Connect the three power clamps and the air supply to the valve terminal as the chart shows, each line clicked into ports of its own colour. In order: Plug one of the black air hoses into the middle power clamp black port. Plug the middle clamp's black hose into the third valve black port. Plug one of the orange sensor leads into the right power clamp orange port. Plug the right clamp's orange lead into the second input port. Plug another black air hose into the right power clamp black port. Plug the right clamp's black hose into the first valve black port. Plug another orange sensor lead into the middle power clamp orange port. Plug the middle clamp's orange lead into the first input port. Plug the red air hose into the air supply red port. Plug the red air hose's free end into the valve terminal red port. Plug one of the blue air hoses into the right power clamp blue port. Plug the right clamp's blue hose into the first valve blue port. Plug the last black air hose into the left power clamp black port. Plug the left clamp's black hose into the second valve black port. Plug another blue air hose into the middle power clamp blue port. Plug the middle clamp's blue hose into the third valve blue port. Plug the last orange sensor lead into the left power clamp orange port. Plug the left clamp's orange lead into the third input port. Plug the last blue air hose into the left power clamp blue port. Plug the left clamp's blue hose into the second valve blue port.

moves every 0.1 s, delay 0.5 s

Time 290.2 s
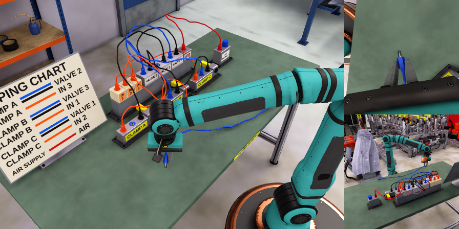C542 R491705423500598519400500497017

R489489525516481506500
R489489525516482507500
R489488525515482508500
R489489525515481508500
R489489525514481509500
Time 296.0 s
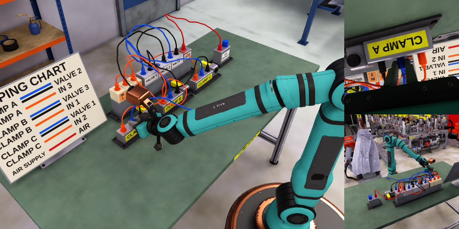C542 R457708471431541560434500425017

hold
hold
hold
R501497500500500501514
R501497500500500501511
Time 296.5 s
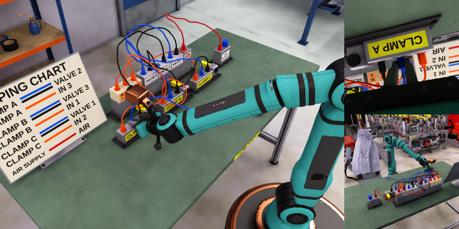C542 R457708471432543559434500425017

hold
hold
R502499499
R505494496
R510487492500500499500
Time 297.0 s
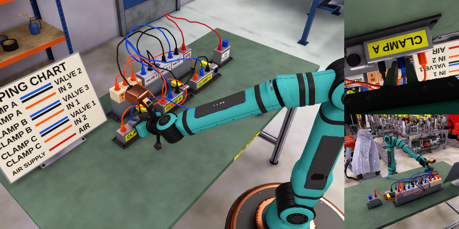C542 R457707471432542559434500425028

R519475484498500498500
R529463477496500496500
R538456474493499492500
R545454474491499489500
R551463481488496485500
R557473490486494483500
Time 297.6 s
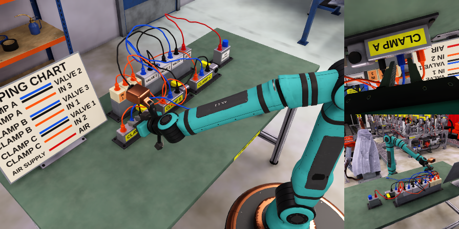C542 R459704469432543559434500425028

R563487502485492482500
R565496511485490481500
R567505517486489481500
R568508520486488480500
R569510521487488480500
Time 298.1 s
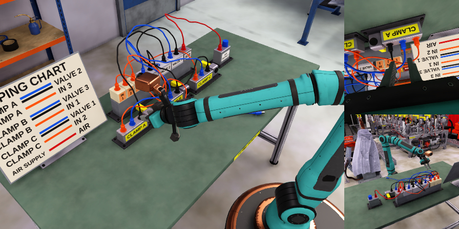C542 R477689461439560552436501423028

R569511522488488480500
R569511523489488479500
R569512523489488479500
R569512524490489478500
R570512524491489478527
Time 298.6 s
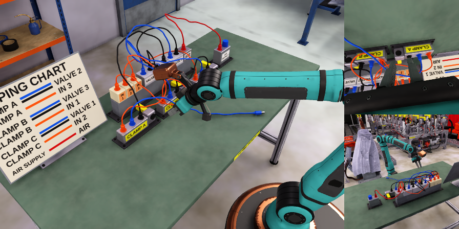C542 R503690468452583529448500414028

R570512524492489477500
R570512524493489476500
R570512525493489476500
R571512525494488476500
R571512525495488476500
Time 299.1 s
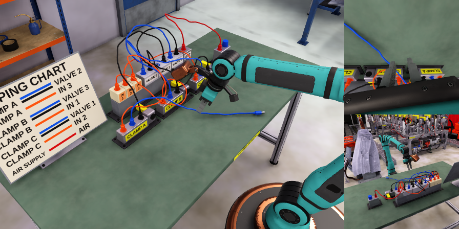C542 R531695477474596510463499407034

R571513525496488475500
R571514525497489475500
R570516525498489475500
R565519523498490477500
R558523520499491479500
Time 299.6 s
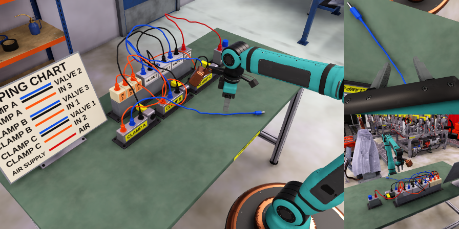C542 R558700487503600498479499402055

R544523516500493483500
R530519511500495488500
R517512506501497493500
hold
hold
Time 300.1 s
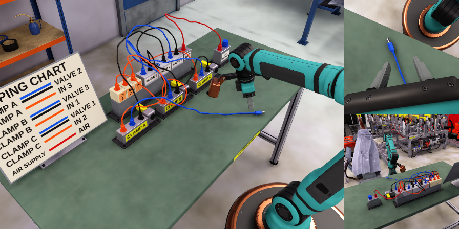C542 R585707496534594497494499400055

hold
hold
hold
hold
R500500500
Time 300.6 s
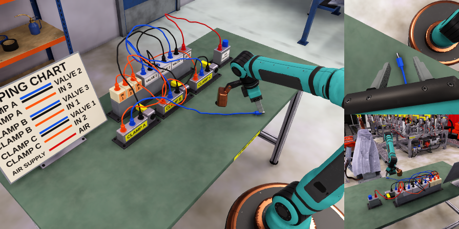C542 R592712499543590499498500400055

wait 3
R501503501500497500469
R500508503500495500500
R500514505500493500500
R500517505500492500500
R500518503
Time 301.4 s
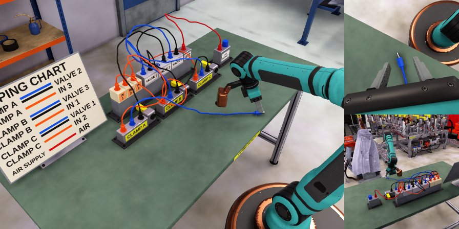C542 R592713500544590499498500400055

R501518501
R501516500
R501514500
R500510500
R500506499
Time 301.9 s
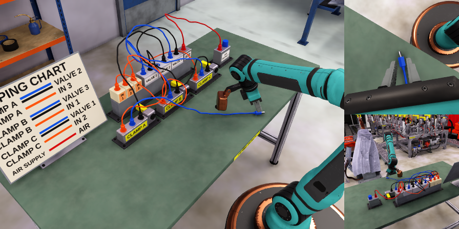C542 R592718501544590503507500400024

hold
hold
hold
R501499500500499500476
hold
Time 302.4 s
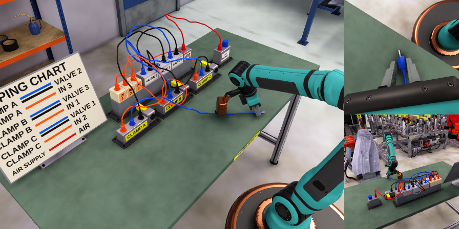C542 R592724501544590503508500400024

hold
hold
hold
R500499499
hold
hold
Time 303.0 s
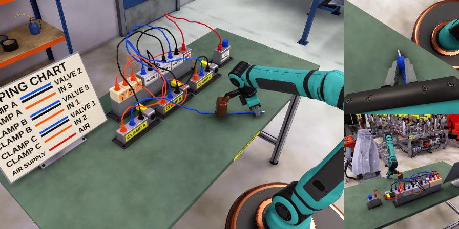C542 R592724502544590503508500400015

R498492500500501501500
R495483502500502503500
R488467504500503507500
R482453507500504510500
R473443510500506515500
R467440512499508518500
R462439514500509520500
R460440516500509521500
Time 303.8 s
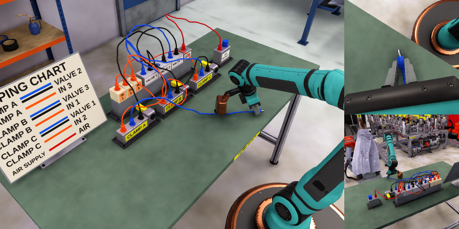C542 R590720502541591503507500400015

R458440516501509522500
R457440517502510523500
R457440516502510524500
R457440516503510524500
R457440516504510524500
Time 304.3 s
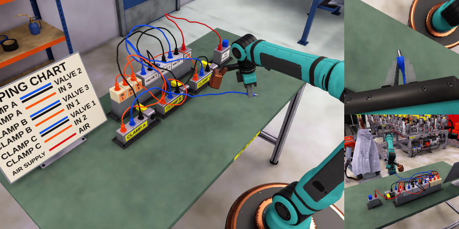C542 R577696507519598500496500400015

R456441517505510523500
R454445518505510523500
R452451519506510523500
R447461520506510523500
R443470521507510523500
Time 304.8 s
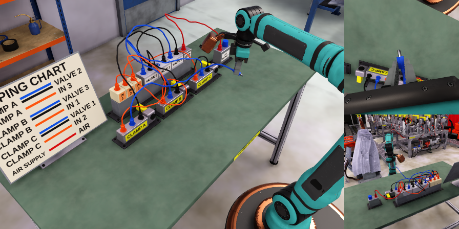C542 R560673514487599502483500401015

R438480523508509523500
R435489525509510523500
R432496526510510522500
R432501526510510522500
R433507525511510522500
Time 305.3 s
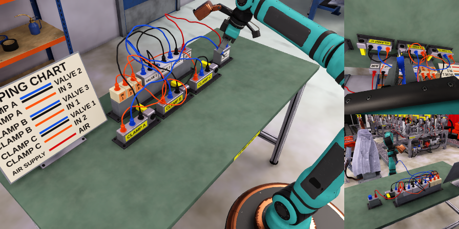C542 R540654522459590513469499405014

R436515525511509522500
R441525524511508521500
R446535524511507520500
R450544524510505517500
R455548524509504515500
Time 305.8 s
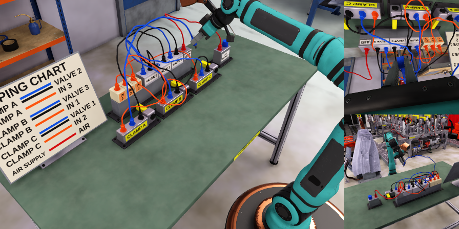C542 R513652532437572530457500410014

R460547523506502510500
R466543521504502507500
R474533516
R482523510
R491512505501500501500
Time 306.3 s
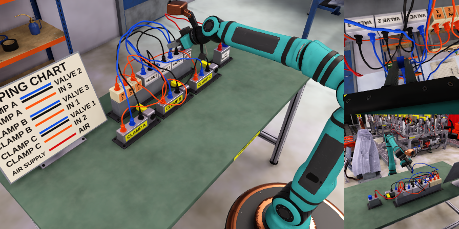C542 R491665542424548544449500414014

hold
hold
hold
hold
R500506499
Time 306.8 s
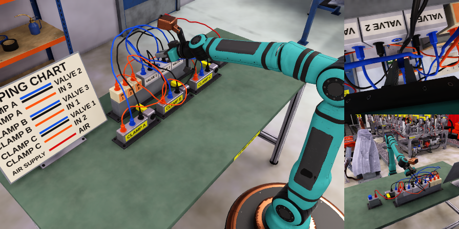C542 R480678549422542547448500415014

R500512499
R499515499
R500512499
R500508499
R501506499
